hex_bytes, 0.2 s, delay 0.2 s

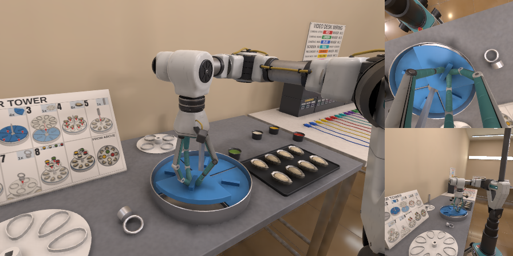R 0 347 464, 0 100 1, -97 -1 25, 6, tips 0 -18 198, 4 3 199, -4 3 199. Base. Camera 1253, 1 38 92, 100 -1 0

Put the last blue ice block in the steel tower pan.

80E7F08E4800800800EE5800800800800800800800800800800800800
